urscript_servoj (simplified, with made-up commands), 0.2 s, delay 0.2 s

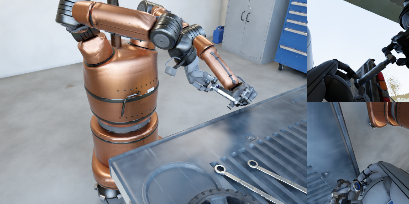R joints 21 58 52 69 143 -52 15, 658 -51 983, 77 47 -43, -60 32 -74, 16, tips 14 19 90, 14 60 91, 6 37 62, -9 34 55. L joints -6 93 -34 35 -32 -80 78, 718 -25 953, 31 -95 -10, -52 -8 -85, 7, tips 14 -25 90, 15 -52 91, 5 -38 52, -8 -36 47. Torso joints 67. Camera 1070 -562 1326, -69 50 -52, 59 81 -1
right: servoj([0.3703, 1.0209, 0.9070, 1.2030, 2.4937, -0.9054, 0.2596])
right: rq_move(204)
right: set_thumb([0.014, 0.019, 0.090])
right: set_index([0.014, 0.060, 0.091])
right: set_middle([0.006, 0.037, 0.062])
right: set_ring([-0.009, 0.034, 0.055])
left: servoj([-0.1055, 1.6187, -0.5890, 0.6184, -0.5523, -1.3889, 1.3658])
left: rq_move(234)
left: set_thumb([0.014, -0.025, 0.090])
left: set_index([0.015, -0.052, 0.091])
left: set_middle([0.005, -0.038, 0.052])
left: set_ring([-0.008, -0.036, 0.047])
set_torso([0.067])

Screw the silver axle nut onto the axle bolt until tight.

right: servoj([0.2193, 0.8471, 0.6941, 1.4411, 2.0583, -0.8101, 0.1679])
right: rq_move(203)
right: set_thumb([0.014, 0.020, 0.090])
left: servoj([-0.1062, 1.6179, -0.5890, 0.6198, -0.5523, -1.3887, 1.3662])
left: rq_move(255)
left: set_thumb([0.016, -0.034, 0.086])
left: set_index([0.016, -0.044, 0.088])
